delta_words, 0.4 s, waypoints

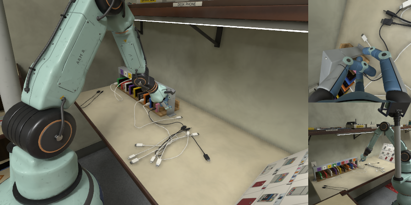R 82 433 810, 55 75 36, -65 66 -38, 26, tips 0 29 103, 15 8 146, -15 9 146. Base. Camera 536, 0 46 89, 100 -1 0

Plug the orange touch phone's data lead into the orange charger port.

R right 33 down 50 near 7 tipnear 2 cw 1 tipleft 1t500501500i500500500m500500500 B501500500
